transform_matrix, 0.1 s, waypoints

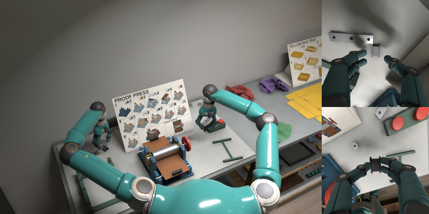R 578 -69 119, 0 0 -100, 12 -99 0, 19, tips 0 -18 145, 12 18 146, -12 18 146. L 507 471 60, -1 0 -100, 83 -56 0, 39, tips 0 29 145, 12 -28 147, -12 -28 147. Base. Camera -571 142 1177, 78 2 -63, 2 -100 0
right matrix: 0.993 0.119 0.001 0.578 0.119 -0.993 -0.001 -0.069 0.001 0.001 -1.000 0.119; gripper: 0.019; thumb: 0.000 -0.018 0.145; index: 0.012 0.018 0.146; middle: -0.012 0.018 0.146
left matrix: 0.558 0.830 -0.006 0.507 0.830 -0.558 -0.001 0.471 -0.004 -0.004 -1.000 0.060; gripper: 0.039; thumb: 0.000 0.029 0.145; index: 0.012 -0.028 0.147; middle: -0.012 -0.028 0.147
base: 0.000 0.000 0.000

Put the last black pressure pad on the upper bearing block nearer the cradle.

right matrix: 0.993 0.119 0.001 0.578 0.119 -0.993 -0.001 -0.069 0.000 0.001 -1.000 0.120; gripper: 0.005; thumb: 0.000 0.008 0.132; index: 0.012 -0.005 0.136; middle: -0.012 -0.005 0.136
left matrix: 0.561 0.828 -0.005 0.506 0.828 -0.561 -0.001 0.470 -0.004 -0.004 -1.000 0.039; gripper: 0.034; thumb: 0.000 0.025 0.145; index: 0.012 -0.024 0.147; middle: -0.012 -0.024 0.147
base: 0.001 0.000 -0.001
